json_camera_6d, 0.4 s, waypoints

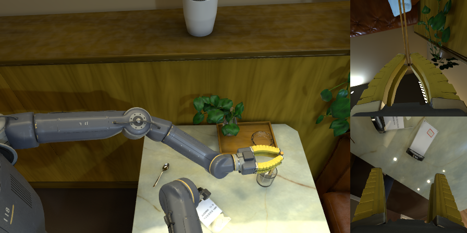R 25 363 892, 6 65 75, 53 62 -58, 110. L 395 151 1059, 99 -13 1, -11 -79 61, 8. Camera 1179, -6 -66 -75
{"right": {"position": [0.025, 0.363, 0.892], "rotation": [0.848, -0.433, 0.304, 0.525, 0.619, -0.584], "gripper": 0.110}, "left": {"position": [0.395, 0.151, 1.059], "rotation": [0.073, 0.604, 0.794, -0.113, -0.786, 0.608], "gripper": 0.008}}

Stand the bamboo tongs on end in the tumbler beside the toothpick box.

{"right": {"position": [0.025, 0.362, 0.893], "rotation": [0.848, -0.433, 0.304, 0.525, 0.619, -0.584], "gripper": 0.110}, "left": {"position": [0.394, 0.173, 1.087], "rotation": [0.083, 0.613, 0.786, -0.091, -0.781, 0.618], "gripper": 0.002}}
